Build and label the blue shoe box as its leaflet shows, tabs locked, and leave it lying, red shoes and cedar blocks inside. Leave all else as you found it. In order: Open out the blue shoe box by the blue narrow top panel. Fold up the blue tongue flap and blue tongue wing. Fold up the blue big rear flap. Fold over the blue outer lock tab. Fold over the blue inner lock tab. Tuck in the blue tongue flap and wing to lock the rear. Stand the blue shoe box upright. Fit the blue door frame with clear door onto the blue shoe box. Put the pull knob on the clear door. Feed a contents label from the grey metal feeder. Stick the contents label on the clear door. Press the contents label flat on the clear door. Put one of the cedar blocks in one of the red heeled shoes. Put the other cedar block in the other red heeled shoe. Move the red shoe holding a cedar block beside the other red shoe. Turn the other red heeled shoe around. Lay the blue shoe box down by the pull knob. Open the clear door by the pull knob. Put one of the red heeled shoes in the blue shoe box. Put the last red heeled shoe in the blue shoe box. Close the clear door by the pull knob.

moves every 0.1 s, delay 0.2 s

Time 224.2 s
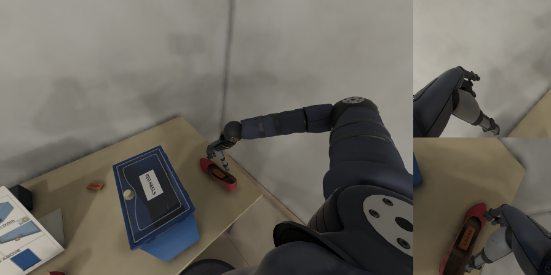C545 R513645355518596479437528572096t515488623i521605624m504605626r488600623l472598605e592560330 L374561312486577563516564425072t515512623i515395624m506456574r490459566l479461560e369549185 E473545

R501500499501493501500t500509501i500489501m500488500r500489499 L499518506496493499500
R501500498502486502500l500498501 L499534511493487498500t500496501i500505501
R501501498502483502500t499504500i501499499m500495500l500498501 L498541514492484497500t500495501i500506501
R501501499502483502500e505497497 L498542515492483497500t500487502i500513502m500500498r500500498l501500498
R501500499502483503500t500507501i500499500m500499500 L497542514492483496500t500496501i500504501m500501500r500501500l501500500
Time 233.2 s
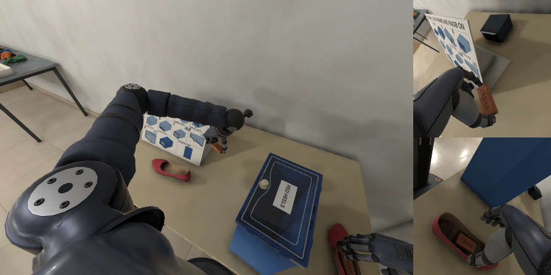C545 R617646265500600500409500542080t515499624i521594625m504594625r488595621l472596607e628564188 L510630366509599490563487423045t515495624i515415626m506455563r490458556l478458551e443562350 E539545

L454505484497492498500
L454510488497492498500
L455515494497492498500
L455519499497492498500
L457523504497492498500
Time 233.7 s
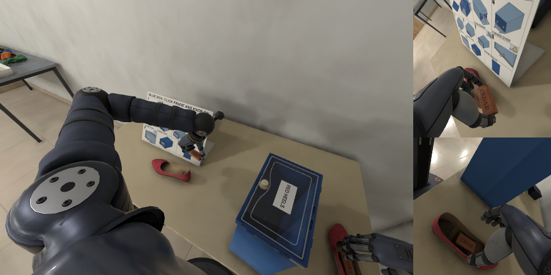C545 R617645265500600500409500542080t515499624i521594625m504594625r488595621l472596607e628564188 L486630356515598488573480434045t515495624i515415626m506455563r490458556l478458551e419560342 E539545

L459525508498492498500
L460526510498492498500
L462525509499493497500
L477515505499496498500t502487500r499499500
L492504501
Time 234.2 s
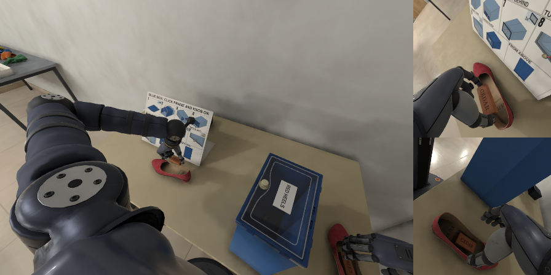C545 R617645265500600500409500542080t515499624i521594625m504594625r488595621l472596607e628564188 L462643358522597486581474447045t515495624i515415626m506455563r490458556l478458551e402558330 E539545

hold
hold
hold
hold
L501519499500499500500
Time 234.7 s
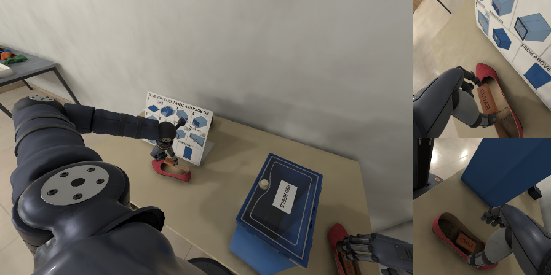C545 R617645265500600500409500542080t515499624i521594625m504594625r488595621l472596607e628564188 L456647359524596485582472451045t516495624i515415626m506455563r490457556l478458551e399557327 E539545

L501537498500498500500
L500536498
L500526499t499487500
L500518499
L500512499
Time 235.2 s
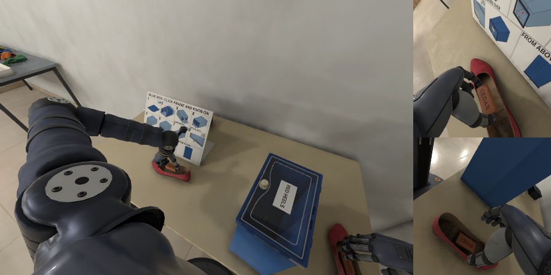C545 R617645265500600500409500542080t515499624i521594625m504594625r488595621l472596607e628564188 L457659359524596486583472452045t516495624i515415626m506455563r489457556l478458551e404561330 E539545

L499506500
hold
hold
Lt501490500i500509500
Lt500497500i500503500
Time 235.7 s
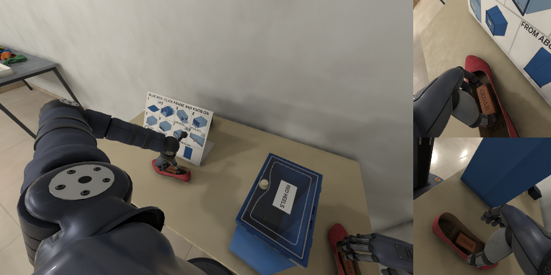C545 R617645265500600500409500542080t515499624i521594625m504594625r488595621l472596607e628564188 L457664359524596486583472452045t515495625i515415626m506455563r489457556l478458551e406563332 E539545

Lt500501500i500499500
Lt500502500i500498500
Lt500503500i500497500
Lt500504500i500496500
Li500494500m500501505r500502503l501502502
Lt500501500m500501506r500501503l501503503
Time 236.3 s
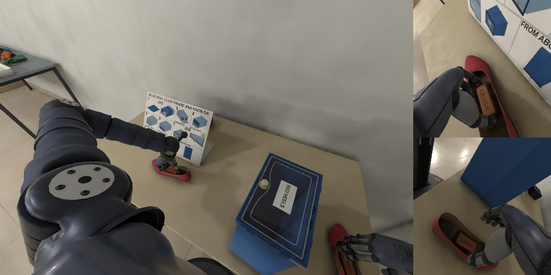C545 R617645265500600500409500542080t515499624i521594625m504594625r488595621l472596607e628564188 L457664359524596486583472452049t515497624i515412626m506455563r489457556l478458551e406563332 E539545

Lm500500506r500502506l501502505
Lm500500506r500500504
L500497500m500500505r500500503
L499481501r500500502l500500502
L497463501t500501500m500500502r500500502
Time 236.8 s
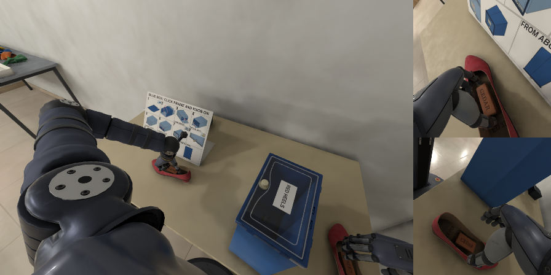C545 R617645265500600500409500542080t515499624i521594625m504594625r488595621l472596607e628564188 L457665359524596486583472452054t515500624i515406626m506456570r490459562l479461556e406563332 E539545

L496455502r500500502l500500502
L497458501r500500502
L498475501l501500501
Lr500501501
L500500501
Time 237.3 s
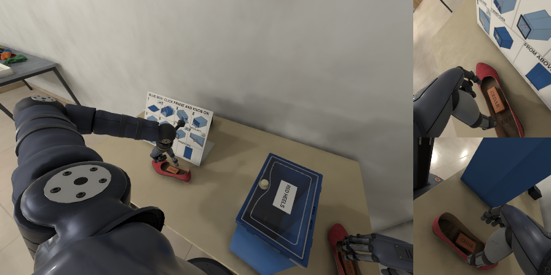C545 R617645265500600500409500542080t515499624i521594625m504594625r488595621l472596607e628564188 L455647360524596486583472452054t515501624i515406626m506456574r490459565l478461559e399557326 E539545

Lr500501501
R500503499500501500500
R501517497500505500500
R501530495500509499500
R501531496
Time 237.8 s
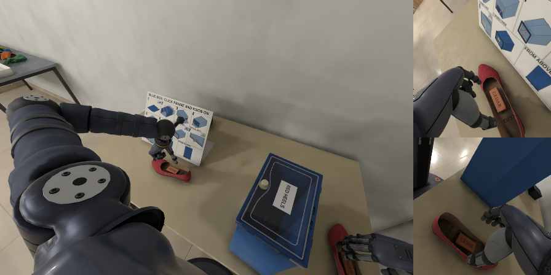C545 R617646265500600500410500543080t515499624i521594625m504594625r488595621l472596607e628564188 L455645360524596486583472452054t515501624i515406626m506456574r490460566l479461559e398556325 E539545

R501526498500503500500
R500523500
R500521500
R500513500
Re501499504
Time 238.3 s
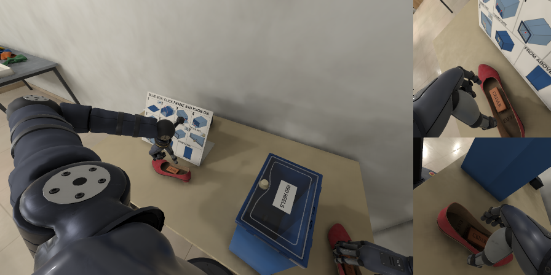C545 R617661263500600500414500551080t515499624i521594625m504594625r488595621l472596607e627571189 L455645360524596486583472452054t515501624i515406626m506456574r490460566l479461559e398556325 E539545

R500500500
hold
Rt500505500i500496500m500496500r500495501l500496501
Ri500495500m500495500r500494501l500496502
Rt500505500i500495500m500495500r500494500
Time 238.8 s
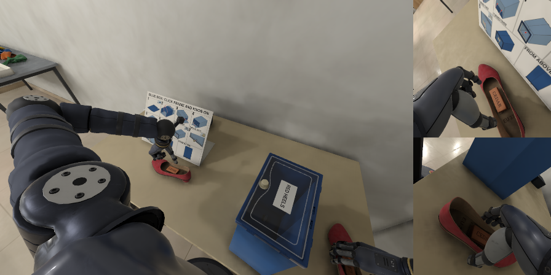C545 R617664263500600500414500551080t515499624i521594625m504594625r488595621l472596607e627572191 L455645360524596486583472452054t515501624i515406626m506456574r490460566l479461559e398556325 E539545

Rt500505500i500495500m500495500r500496500l500491501
Rt500505500i500495500m500495500r500496500l501492501
Rt500505500i500495500m500495500r500501500l500494500
Rt500505500i500495500m500495500l500495500
Rt500505500i500495500m500500499l500495500
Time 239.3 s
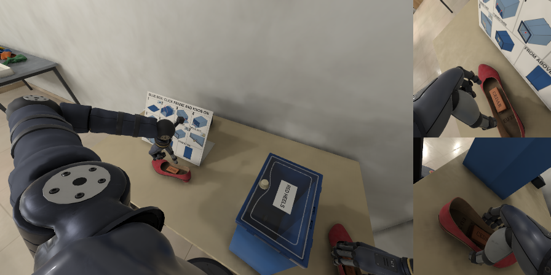C545 R617664263500600500414500551064t515507624i521586625m504587625r488588622l472584609e627572191 L455645360524596486583472452054t515501624i515406626m506456574r490460566l479461559e398556325 E539545

Rt500501500i500499500m500499500l500499500
Rt501514499i500494499m500496499r500499500
Rt502527496i500487499m500492499r500497500
Rt503537492i499481497m500489498r500495500
Rt502535492r500495500
Rt502536491i499478497m500486498r500495500l500498500
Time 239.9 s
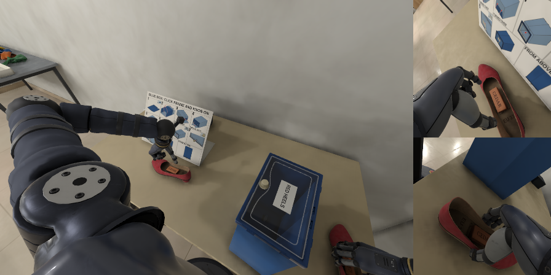C545 R617664263500600500414500551057t515512624i521582625m504585625r488588622l472581609e627572191 L455645360524596486583472452054t515501624i515406626m506456574r490460566l479461559e398556325 E539545

hold
hold
hold
R500491500 L512484506502507497500
R500483500 L523468512503514493500
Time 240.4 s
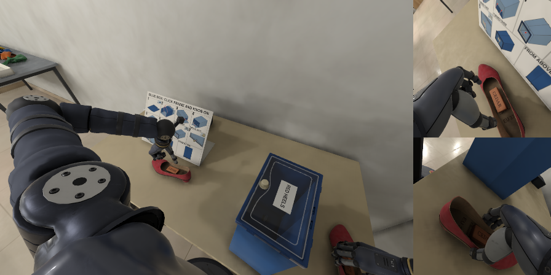C545 R617664263500600500414500551056t516513624i521582625m504585625r488586622l472579609e627572191 L455645360524596486583472452054t515501624i515406626m506456574r490460566l479461559e398556325 E539545

R500478500 L527462513504516492500
R498478497 L527462513505516493500
R493477485 L526462513506516494500
R488477472 L526462512506516494500
R485477466t500536491 L525461511506516494500
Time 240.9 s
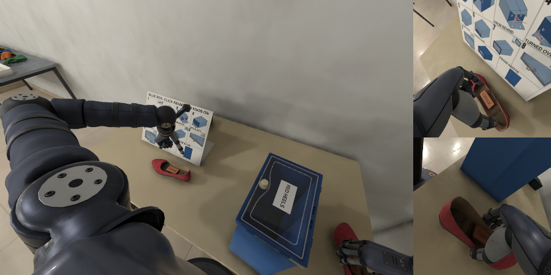C545 R617656263500600500414500551056t516513624i521582625m504585625r488586622l472579609e627568187 L466629365530594486567468433054t515501624i515406626m506456574r490460566l479461559e397555324 E539545

R484477465 L524461511507516494500
R485477465 L524463511507516494500
R485477466 L524464510508516495500
R485477466 L523465509508516496500
R486479468 L522466508509515496500
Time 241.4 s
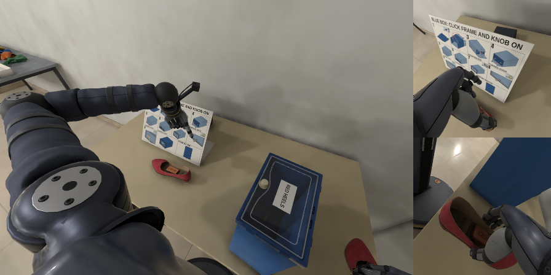C545 R609644245500600500414500551056t515512624i521582625m504585625r488586622l472579609e622561167 L481608372536592487539472413054t515501624i515406626m506456574r490460566l479461559e398554325 E539545

R491487480 L521467508510515496500
L521469507510515497500
L521472507510515497500
R501500501e501501501 L520474507510514497500e505495505
Re500500499 L519475505511514498500
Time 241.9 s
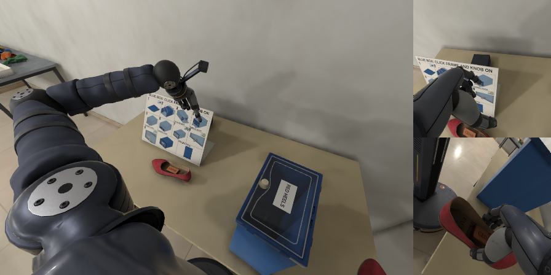C545 R604635233500600500414500551056t515512624i521582625m504585625r488586622l472579609e615556153 L493589377539592492510487401054t515501624i515406626m506456574r490460566l479461559e401553329 E539545

L518475503512514498500
L517479503512514498500
L517480503512513498500
L516482503512513499500
L515484502513513499500
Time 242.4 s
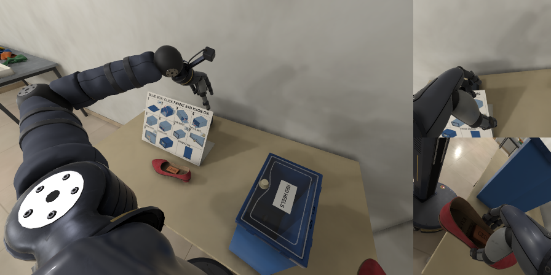C545 R604636233500600500414500551056t515512624i521582625m504585625r488586622l472579609e615557153 L504576380541591500482508402054t515501624i515406626m506456574r490460566l479461559e404552331 E539545

L514486500514512499500
L513488499514512499500
L513489499514511499500
L513491499514511499500
L513492498514511500500
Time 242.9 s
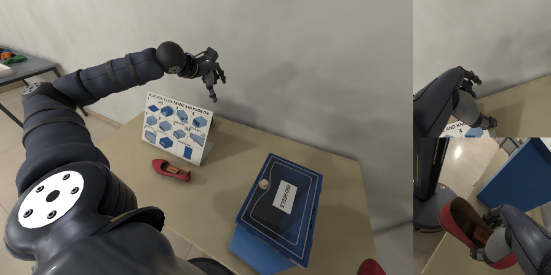C545 R604636233500600500414500551056t515512624i521582625m504585625r488586622l472579609e615557152 L512567381544589513460532414054t515501624i515406626m506456574r490460566l479461559e405551332 E539545

L511493497515511500500
L510494496515510500500
L510495496515509499500
Rt499536491m501487498 L510496495515509499500
L508497495515509500500
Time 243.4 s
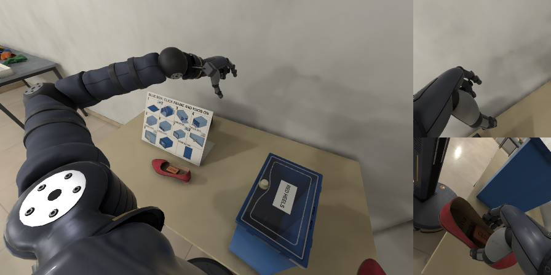C545 R604636233500600500414500551056t515512624i521582625m504585625r488586622l472579609e615557152 L519563380548583528444553436054t515501624i515406626m506456574r490460566l479461559e405552332 E539545

L505498497509505500500
L501499499503502500500
hold
hold
Rt502536491
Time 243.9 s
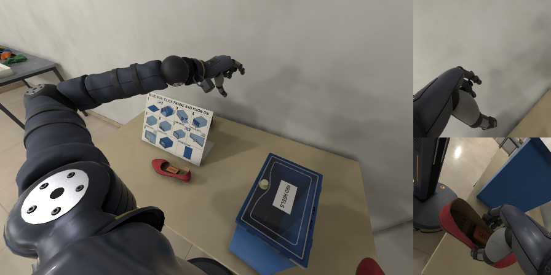C545 R604636233500600500414500551056t513513624i521582625m504585626r488586622l472579609e615557152 L523561378552577538438564455054t515501624i515406626m506456574r490460566l479461559e405553332 E539545

hold
L499499500
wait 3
B500500498
Rt503536491 B500500492
B500500482
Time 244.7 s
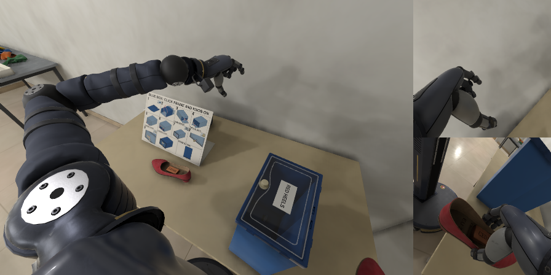C545 R604636233500600500414500551056t513513624i521582625m504585626r488586622l472579609e615557152 L523561379552577538438564455054t515501624i515406626m506456574r490460566l479461559e405553332 E539545

B500500472
B500500464
L501499499 B500500456
R500499499 L501500499 B500500449
L501500500 B500500442
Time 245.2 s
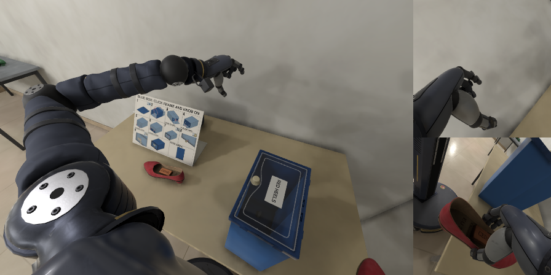C545 R604636232500600500414500551056t514513624i521582625m504585626r488586622l472579609e615557152 L523561379552577538438564455054t515501624i515406626m506456574r490460566l479461559e405553332 E539545

B500500436
B500500430
R500500499 B500500426
L500499499 B500500423
L500499499 B500500422
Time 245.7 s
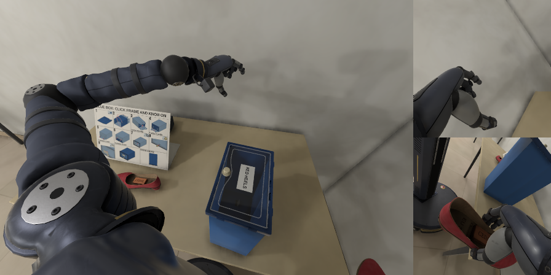C545 R604636232500600500414500551056t514513624i521582625m504585626r488586622l472579609e615556152 L523561379552577538438564455054t515501624i515406626m506456574r490460566l479461559e405553332 E539545

B500500420
B500500420
B500500420
Rt503536491 B500500423
B500500426
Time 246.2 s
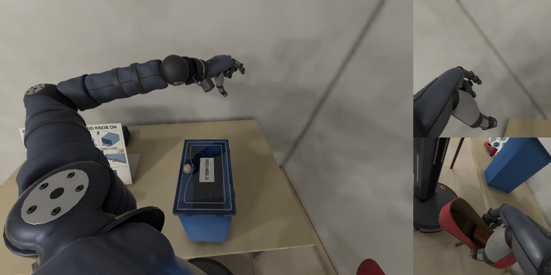C545 R604636232500600500414500551056t514513624i521582625m504585626r488586622l472579609e612556148 L523561378552577538438564455054t515501624i515406626m506456574r490460566l479461559e409553335 E539545

B500500430
B500500435
B500500441
L499500500 B500500448
B500500455
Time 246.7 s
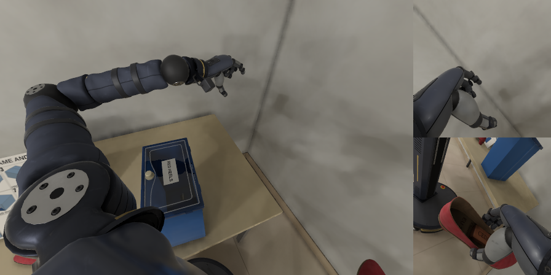C545 R604636232500600500414500551056t515513624i521582625m504585626r488586622l472579609e615556152 L523561378552577538438564455054t515501624i515406626m506456574r490460566l479461559e405553332 E539545

B500500463
R499498501 L498500500 B500500472
B500500481
B500500490
R500499501 L498500501 B498500497
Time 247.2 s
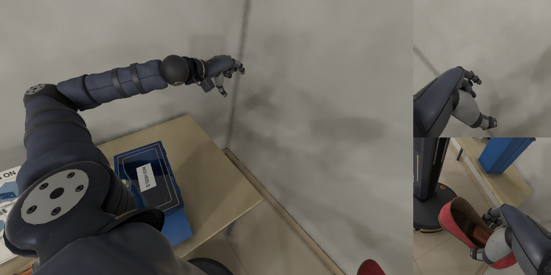C545 R604636232500600500414500551056t515513624i521582625m504585626r488586622l472579609e615556152 L523561378552577538438564455054t515501624i515406626m506456574r490460566l479461559e405553332 E539545

B492500501
R499499500 B484500501
B475500501
B466500500
B458500500
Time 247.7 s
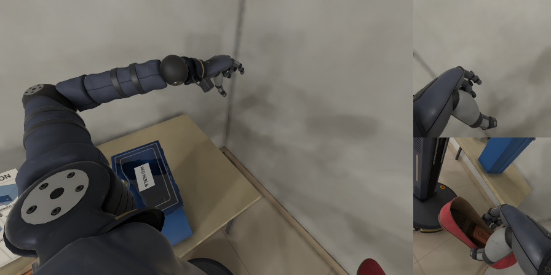C545 R604636232500600499414500551056t515513624i521582625m504585626r488586622l472579609e614556151 L523561378552577537438564455054t515501624i515406626m506456574r490460566l479461559e404552331 E539545

B452500500
B447500501
B442500500
B437500500
B434500500
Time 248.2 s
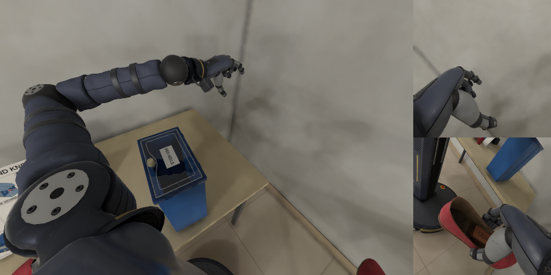C545 R604636233500600499414500551056t515513624i521582625m504585626r488586622l472579609e615557152 L523561379552577538438564455054t515501624i515406626m506456574r490460566l479461559e405553332 E539545

B432500501
B431500501
B431500500
B433500500
B435500500
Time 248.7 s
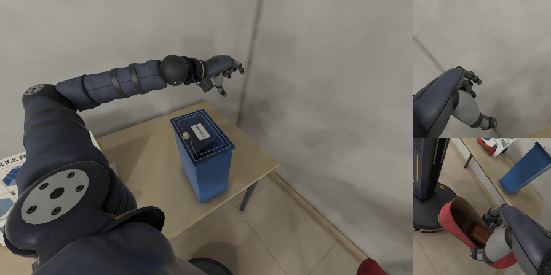C545 R604636233500600500414500551056t515513624i521582625m504585626r488586622l472579609e615557153 L523561379552577538438564455054t515501624i515406626m506456574r490460566l479461559e405553332 E539545

B439500500
B443500500
B449500500
B455500501
B463500501
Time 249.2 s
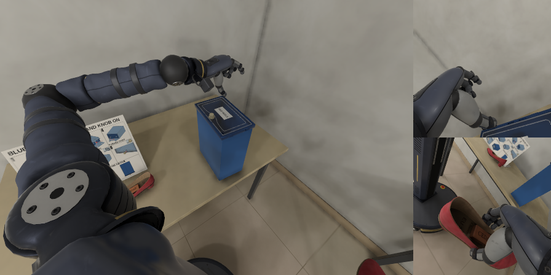C545 R604636233500600500414500551056t515513624i521582625m504585626r488586622l472579609e615557153 L523560379552577538438564455054t515501624i515406626m506456574r490460566l479461559e405553332 E539545

B470500500
B478500500
B487500500
hold
B500500505
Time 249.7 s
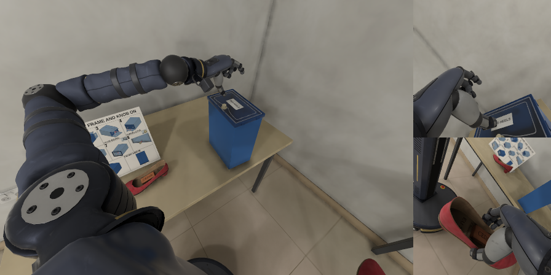C545 R604636233500600500414500551056t515513624i521582625m504585626r488586622l472579609e615557153 L523560379552577538438564455054t515501624i515406626m506456574r490460566l479461559e405553332 E539545

B501500514
B500500524
L497499499 B500500532
R498498500 B500500541
Rt501536491m500487498 L498500500 B500500549
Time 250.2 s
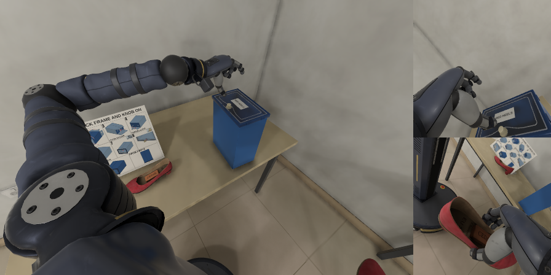C545 R604636233500600500414500551056t515513624i521582625m504585626r488586622l472579609e614557152 L523561379552577538438564455054t515501624i515406626m506456574r490460566l479461559e404553332 E539545

R500500502500499500500 L500501501500499500500 B500500555
R500499501 B500500561
L499499500 B500500567
B500500572
R499499500 L498500500 B500500575
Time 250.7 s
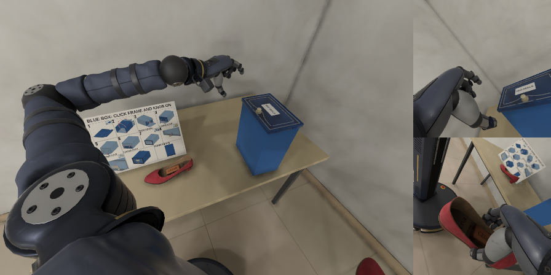C545 R604636233500600500413500550056t515513624i521582625m504585626r488586622l472579609e615557153 L522561379552577538438564455054t515501624i515406626m506456574r490460566l479461559e404553332 E539545

B500500578
L499500500 B500500580
B500500580
B500500580
B500500578
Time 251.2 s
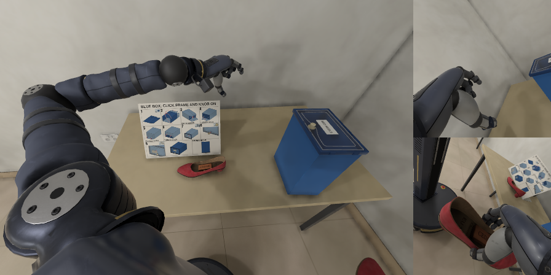C545 R604636233500600500413500550056t515513624i521582625m504585626r488586622l472579609e615557153 L522561379552577538438564455054t515501624i515406626m506456574r490460566l479461559e404553332 E539545

B500500576
B500500572
B500500567
B500500561
L501500499 B500500555
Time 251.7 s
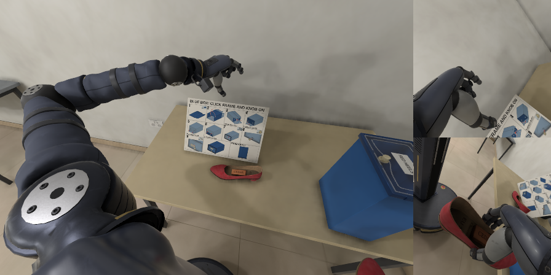C545 R604636233500600500413500550056t515513624i521582625m504585626r488586622l472579609e615557153 L522561379552577538438564455054t515501624i515406626m506456574r490460566l479461559e404553331 E539545

B500500549
R500499499 B500500541
B500500532
B500500523
B500500514
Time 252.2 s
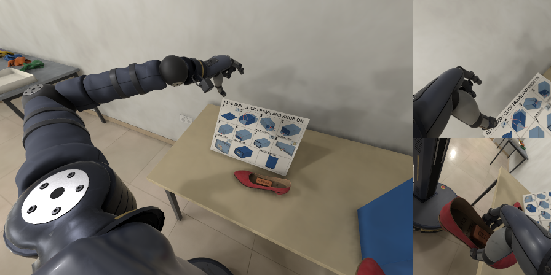C545 R604636233500600500413500550056t515513624i521582625m504585626r488586622l472579609e615557153 L522561379552577538438564455054t515501624i515406626m506456574r490460566l479461559e405553332 E539545

R500499499501501500500 L502500499500501500500 B500500506
hold
Rt500536491 L500500500500500500500
hold
hold
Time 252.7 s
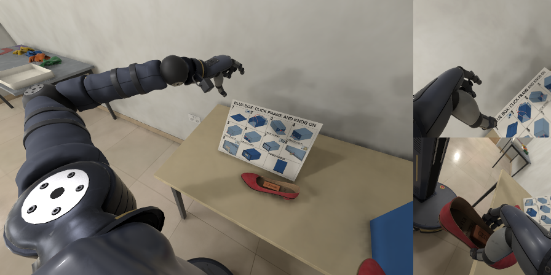C545 R604636233500600500414500551056t515513624i521582625m504585626r488586622l472579609e615557152 L523561378552577538438564455054t515501624i515406626m506456574r490460566l479461559e405553332 E539545

L500499500
hold
hold
hold
hold
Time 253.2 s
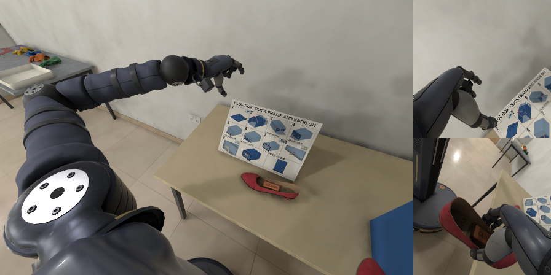C545 R604636233500600500414500551056t514513624i521582625m504585626r488586622l472579609e615557152 L523561379552577538438564455054t515501624i515406626m506456574r490460566l479461559e405553332 E539545

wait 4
E493500
E470500
E438500
E407500
E388500
E388500
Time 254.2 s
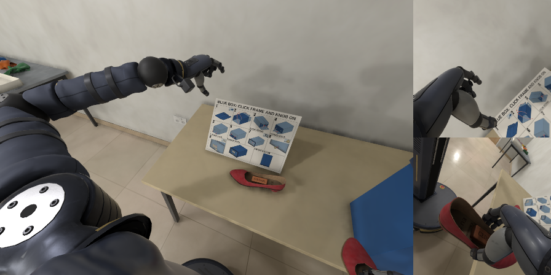C545 R602636249500600500407500536056t514513624i521582625m504585626r488586622l472579609e626557171 L499561380545577546446564446054t515501624i515406626m506456574r490460566l479461559e390553316 E530545

E407500
E440500
hold
hold
hold
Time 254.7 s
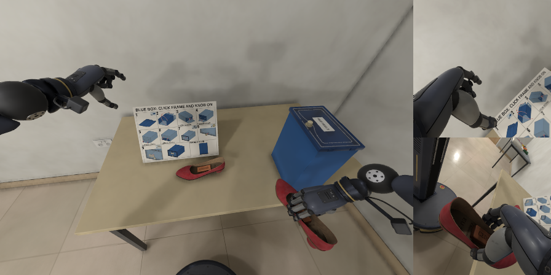C545 R581636296500600500401500487056t514513624i521582625m504585626r488586622l472579609e639557239 L428561362518577562478564427054t515501624i515406626m506456574r490460566l479461559e363553253 E501545

hold
Rt502536491
hold
R498499500500501500500
R484502504500507500500
R468505508501514499500
R460505509501517499500
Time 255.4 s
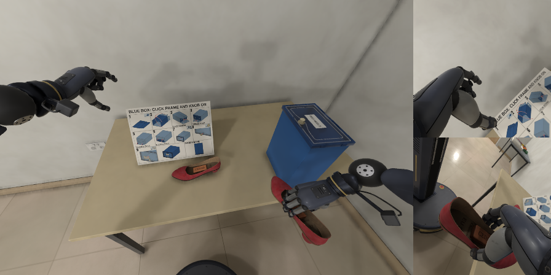C545 R578636298500600500401500487056t514513624i521582625m504585626r488586622l472579609e638557242 L424560360517577562480564426054t515501624i515406626m506456574r490460566l479461559e362553250 E500545

R459505509501517500500
R460505509501518500500
R460505510501518500500
R459505510501517500500
R459505509500517500500
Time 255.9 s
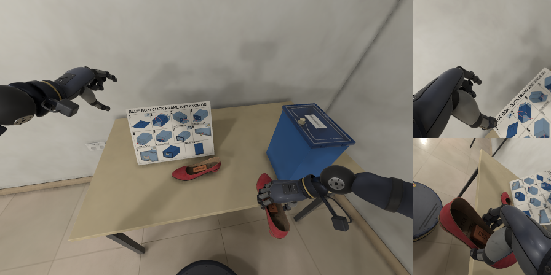C545 R557639303502600501402502520056t514513624i521582625m504585626r488586622l472579609e637561252 L424561360517577562480564426054t515501624i515406626m506456574r490460566l479461559e362553250 E500545

R459505510500518499500
R459505510501518499500e480523536
R460505510501518500500e476527534
R460505510501519500500e472531533
R460505511501519499500
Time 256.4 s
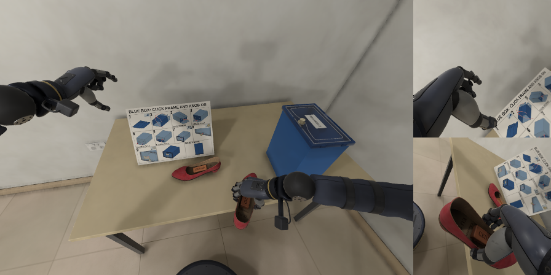C545 R535643309504600500413503550056t514513624i521582625m504585626r488586622l472579609e629571271 L424561360517577562480564426054t515501624i515406626m506456574r490460566l479461559e362553249 E500545

R460505511501518499500
R460506510500518500500
R460506510500518500500
R460505510500518499500
R460505510500518499500e448523520
